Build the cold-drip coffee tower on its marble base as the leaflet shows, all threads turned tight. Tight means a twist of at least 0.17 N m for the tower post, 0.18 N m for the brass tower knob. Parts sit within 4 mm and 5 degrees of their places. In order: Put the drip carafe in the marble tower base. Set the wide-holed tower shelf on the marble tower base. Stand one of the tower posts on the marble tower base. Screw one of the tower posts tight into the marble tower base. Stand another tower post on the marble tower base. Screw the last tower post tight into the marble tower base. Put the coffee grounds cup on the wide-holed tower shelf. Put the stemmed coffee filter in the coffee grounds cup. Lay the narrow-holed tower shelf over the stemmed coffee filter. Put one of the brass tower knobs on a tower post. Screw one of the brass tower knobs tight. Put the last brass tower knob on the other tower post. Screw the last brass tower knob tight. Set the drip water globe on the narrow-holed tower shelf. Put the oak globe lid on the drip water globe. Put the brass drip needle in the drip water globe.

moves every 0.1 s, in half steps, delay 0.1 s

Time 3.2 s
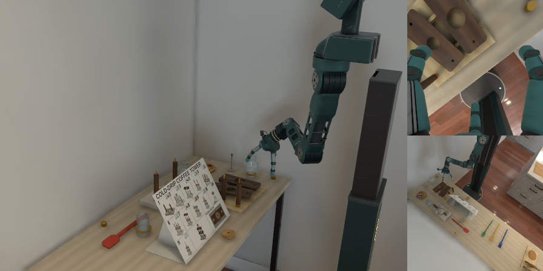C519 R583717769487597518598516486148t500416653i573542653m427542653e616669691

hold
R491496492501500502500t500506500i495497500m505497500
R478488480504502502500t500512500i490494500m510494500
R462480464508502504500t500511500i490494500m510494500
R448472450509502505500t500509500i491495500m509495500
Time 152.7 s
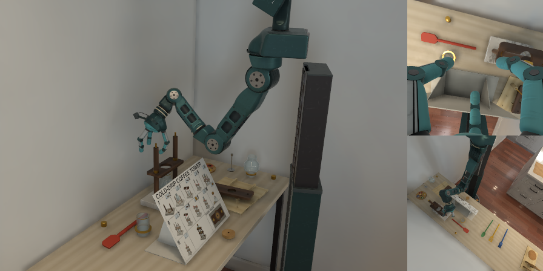C519 R449679707477597508566510575079t500452653i541524653m459524653e524663690

R492586430504470505500
R492588435503470503500
R489588438502468499500
R487590439502468493500
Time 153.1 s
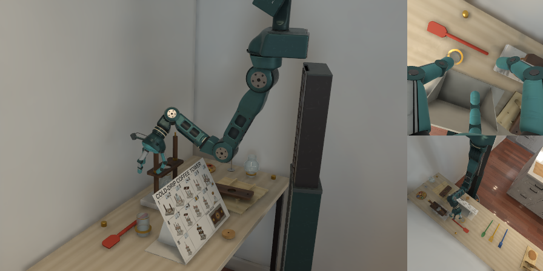C519 R447697692473596505548509587079t500452653i541524653m459524653e529666683

R485588444502470489500
R484588448503470486500
R489580459502476489500
R492570469501482491500
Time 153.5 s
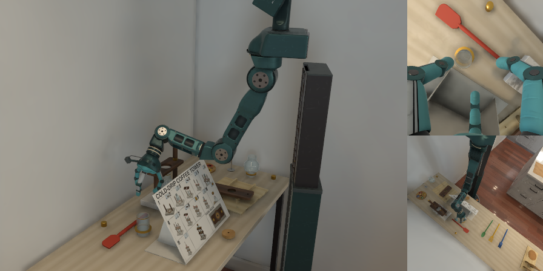C519 R444716681480598502528504596079t500452653i541524653m459524653e524664681

R497554482500490496500
R499540492
R501524497
hold
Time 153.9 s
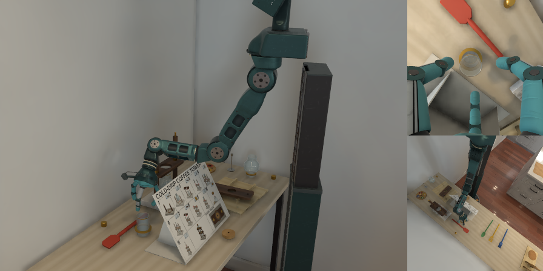C519 R444726677483599501522503597079t500452653i541524653m459524653e522663680

hold
R501514497498498501500
R504532494497496499500
R504546494499496498500
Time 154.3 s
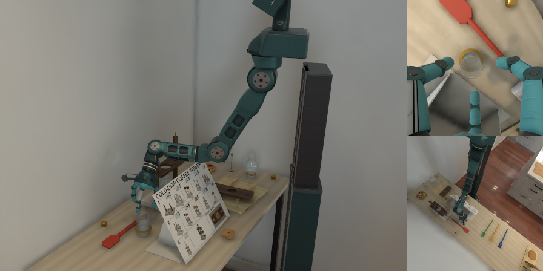C519 R444729677483599500521503598079t500452653i541524653m459524653e521663681

R502550495t500503500i498499500m502499500
R501544497i497498500m503498500
R502536499t500506499i492495499m508495499
R500528500t500501500i499500500m501500500
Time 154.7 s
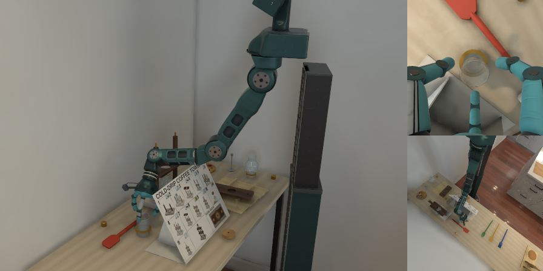C519 R444738676484599500520503598074t500455653i539523653m461523653e519662681

R500522500t500506499i494497499m506497499
R500512500t500500501i501501500m499501500
Rt500499500
Rt500498500
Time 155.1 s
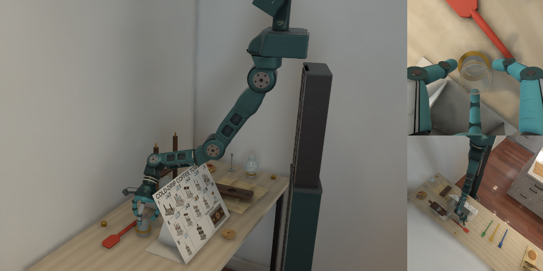C519 R444742676484599500520503598066t500458653i536520652m464521652e517661681

Rt500504500i498499501m502499501
Rt500505500i496498500m504498500
Rt500505500
Rt500505500i496497500m504497500
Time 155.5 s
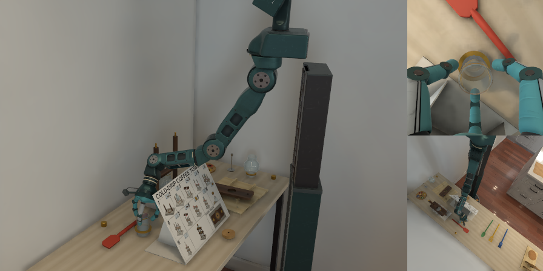C519 R445742676484599500520503598061t500461653i534520652m466520652e518661681

Rt500505500i496498500m504498500
Rt500505500i496498500m504498500
Rt500505500i496498500m504498500
Rt500505500i496498500m504498500
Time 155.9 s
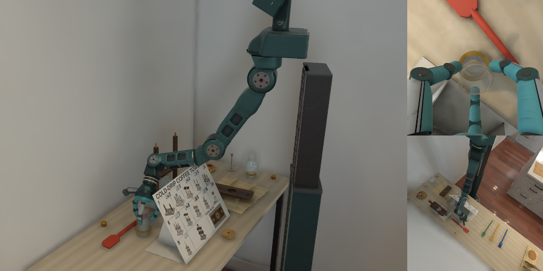C519 R444742676484599500520503598051t500468653i530517653m470517653e518661681

Rt500501500i499499500m501499500
Rt500505498i494496498m506496498
Rt500509497i488493496m512493496
Rt500512496i486492495m514492495
Rm514492495
hold
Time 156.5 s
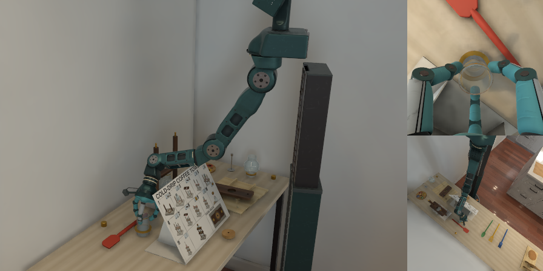C519 R445742676484599500520503598049t500468652i528516652m471517652e518661681

hold
R500480500
R499458503
R498436511500506504500
R496424523500514506500
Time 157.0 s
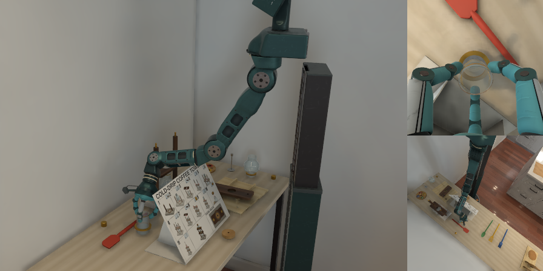C519 R444737676483599500520503598049t500468652i528516652m471517652e521663681

R493414537499524509500
R489410549498530511500
R487412556499534513500
R486416559499534513500
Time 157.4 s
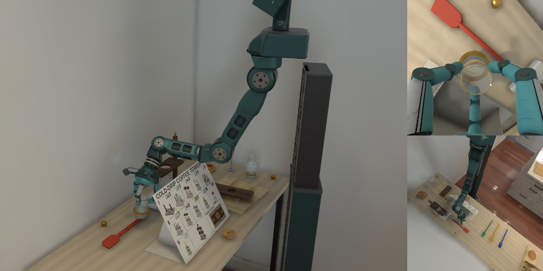C519 R442719685476597503537506593049t500468652i528516652m471517652e527665682

R486418559498534511500
R486418559498536511500
R486420559498536511500
R484420560498536511500
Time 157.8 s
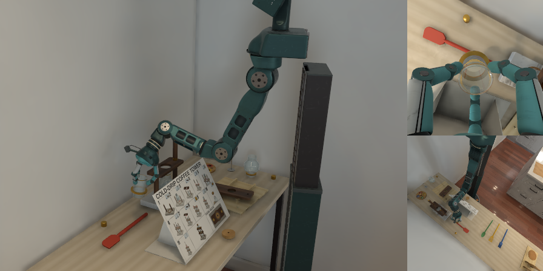C519 R439702697469595508558512581049t500468652i528516652m471517652e527665685

R484418560497536510500
R485418561497536508500
R486420565496536506500
R490422568496538506500
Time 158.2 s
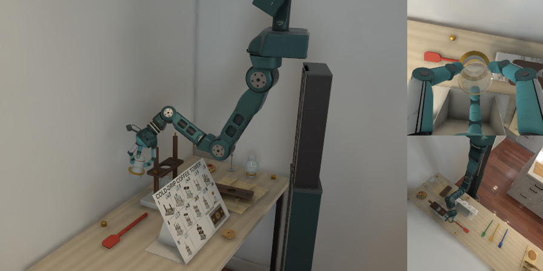C519 R436685710466593514576518563049t500468652i528516652m471517652e523662689

R495424570495538504500
R501426575496538501500
R507430581496536501500
R515438584496536501500
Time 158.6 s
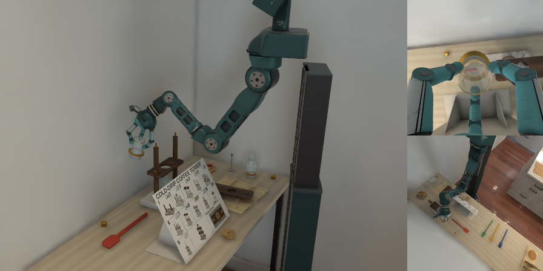C519 R436670725469593520589522540049t500469652i528516652m471517652e516657696

R524448585496538500500
R531458580495538498500
R541474572493536494500
R546490564493536492500
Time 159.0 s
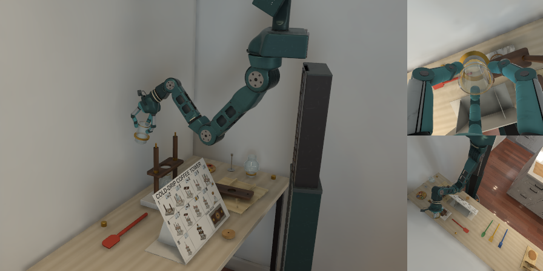C519 R441660742475594523596522514049t500469652i528516652m471517652e514652704

R552506553491534488500
R555518543491532486500
R556532534490532485500
R555542526490530485500
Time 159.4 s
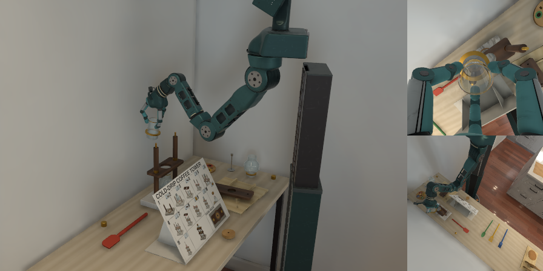C519 R452662753488597521598514489049t500469652i528516652m471517652e516652708

R548550518491524486500
R537550514492518490500
R522544507495512493500
R511534502
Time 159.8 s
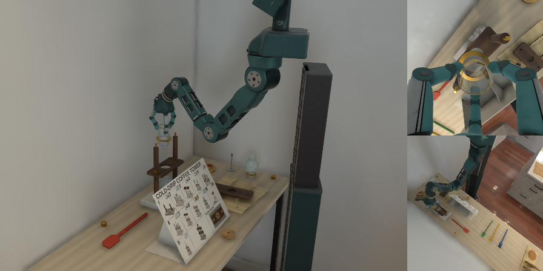C519 R462672756500599515596505473049t500469652i528516652m471517652e520654707

R502518499
R500506500
hold
hold
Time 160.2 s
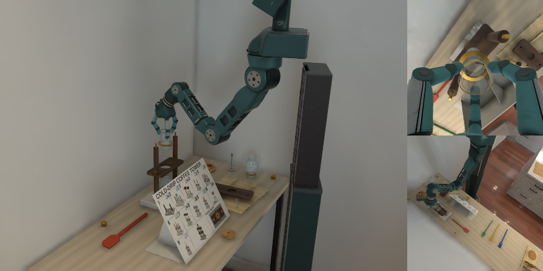C519 R462676757501599515596504471049t500469652i528516652m471517652e520655706

R502520499
R502542499
R502560499
R500562500500500500500
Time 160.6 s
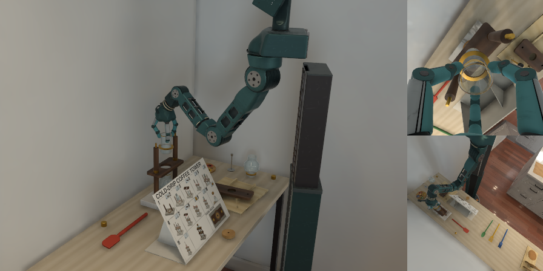C519 R462683757501599515596504471049t500469652i528516652m471517652e523657704

R502560499
R502552499
R500540500
R499530498
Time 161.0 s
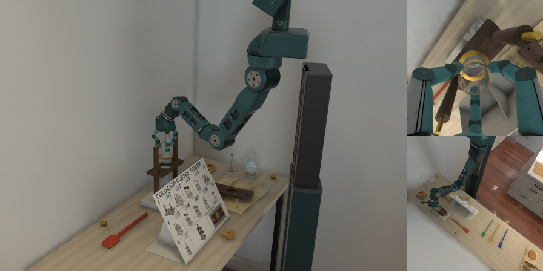C519 R463694757501599515596503471049t500469652i528516652m471517652e526660702

R499516498
hold
R500500500
hold
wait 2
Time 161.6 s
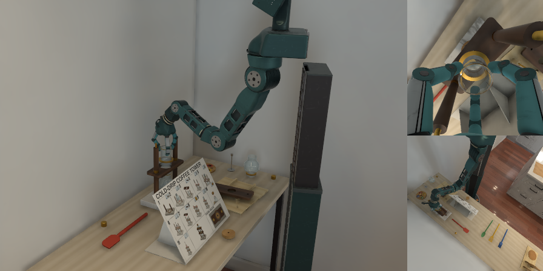C519 R463696756501599515596503471049t500469652i528516652m471517652e526660701

R500504500
R500512500
R500518500i486494495
R500520500i486494495
R500522500i487494495
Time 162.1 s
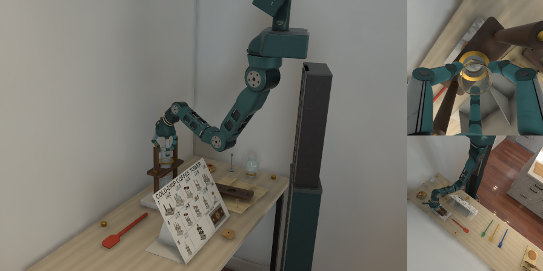C519 R463699757501599515596503471049t500468652i528516652m471517652e527661701

R501524497i487494495
R499520498i487494496m514491495
R500516500i487494496m514491495
R500508500i487494496m514491495
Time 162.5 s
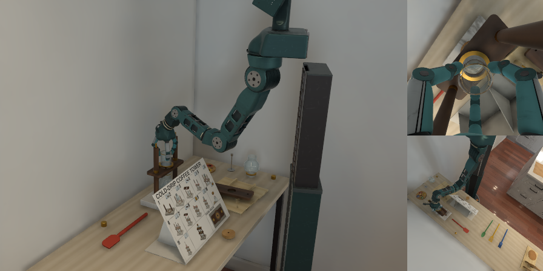C519 R462704756501599515596503471048t500468652i528516652m471517652e527661700

Ri487494495
Ri487494496m514491495
Ri487494496m514491495
Rt500508498i490495497m510493497
Rt500503499i496498499m504498499
Rt500499500i501500500m499500500
Rt500499500m499501500
Rt500498500i501501500m499501500
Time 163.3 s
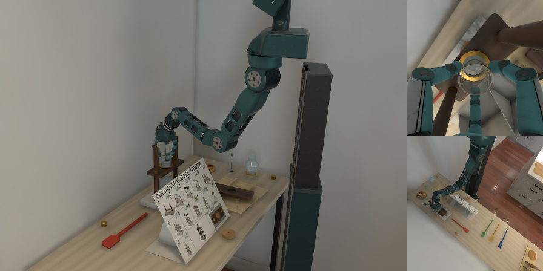C519 R463704756501599515596503471053t500466653i530517652m469518653e527661700

Rt500498500i502501500m498501500
Rt500494500i505503500m495503500
Rt500491500i507504500m493504500
Rm495503500
hold
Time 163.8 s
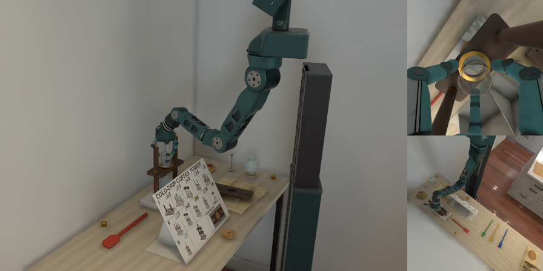C519 R463705756501599515596503471067t500458653i536521652m463521653e528661700

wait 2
R500496500
R500476500
R500452500
R498428501
